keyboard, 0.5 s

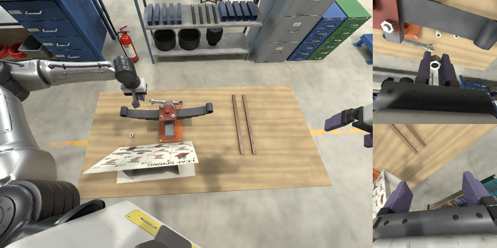R 463 358 120, 0 100 0, 89 0 -46, 94. L -224 550 366, -1 100 1, -100 0 -7, 18. Base. Camera 1595, 0 93 38, 100 0 0

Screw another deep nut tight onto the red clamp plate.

L> d80 f8 s60 q43 x18
